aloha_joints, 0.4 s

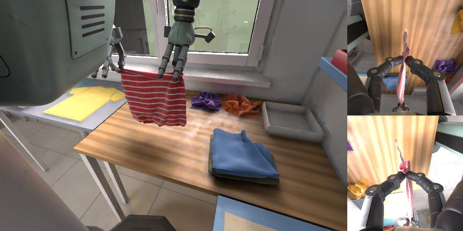R joints 111 59 -112 137 -74 11 4, 354 -221 294, -9 13 -99, -95 28 12, 0, tips 0 -8 144, 23 103 129, 0 9 146, -23 102 129. L joints 106 18 -105 115 -69 10 -9, 419 6 293, -3 -10 -99, 96 -29 0, 0, tips 0 8 144, 23 -102 129, 0 -9 146, -23 -103 129. Torso joints 831. Base. Camera -160 -244 482, 81 8 -58, 6 -100 -5
[1.849, 0.311, -1.834, 2.014, -1.196, 0.176, -0.160, 0.00, 0.000, 0.008, 0.144, 0.023, -0.102, 0.129, 0.000, -0.009, 0.146, -0.023, -0.103, 0.129, 1.938, 1.028, -1.947, 2.394, -1.284, 0.200, 0.073, 0.00, 0.000, -0.008, 0.144, 0.023, 0.103, 0.129, 0.000, 0.009, 0.146, -0.023, 0.102, 0.129, 0.831, 0.000, 0.000, 0.000]

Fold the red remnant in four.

[1.846, 0.312, -1.835, 2.016, -1.195, 0.171, -0.160, 0.00, 0.000, 0.005, 0.143, 0.023, -0.102, 0.129, 0.000, -0.002, 0.143, -0.023, -0.103, 0.129, 1.931, 1.029, -1.950, 2.396, -1.281, 0.188, 0.071, 0.00, 0.000, -0.004, 0.143, 0.023, 0.103, 0.129, 0.000, 0.003, 0.143, -0.023, 0.102, 0.130, 0.831, 0.000, 0.000, 0.000]
